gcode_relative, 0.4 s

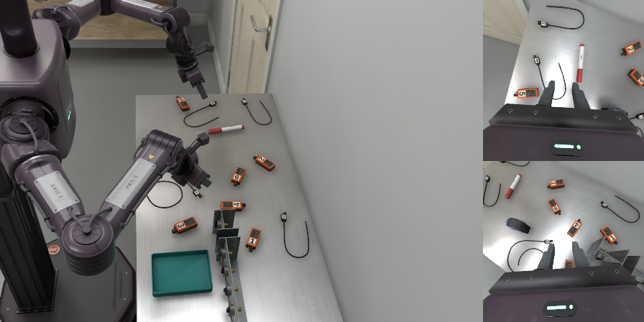R 480 -129 171, 46 35 -82, 60 -80 0, 34. L 523 302 141, 39 1 -92, 18 -98 6, 34. Base. Camera 350 -1033 1182, 18 68 -71, 98 -15 10

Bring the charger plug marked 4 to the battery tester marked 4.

T1 G91 G1 X0.0 Y0.4 Z0.0
T2 G91 G1 X40.4 Y70.1 Z-39.3 A-1.1 B12.0 C10.4 S33.6
